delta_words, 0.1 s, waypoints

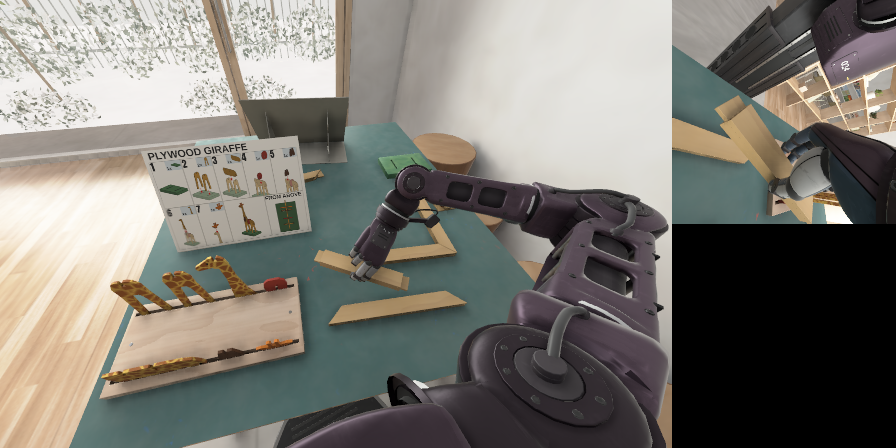R 58 427 259, -33 93 13, -39 0 -92, 30, tips 11 25 106, 20 67 107, 2 67 107, -8 34 55, -18 32 50. Base. Head -24 48. Camera 1382, 0 75 67, 100 0 0

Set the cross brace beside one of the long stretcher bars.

R right 30 down 27 away 68 cw 16 close 15t501512497i500495500m500493500r500500500l500500500 B500500500 E501500
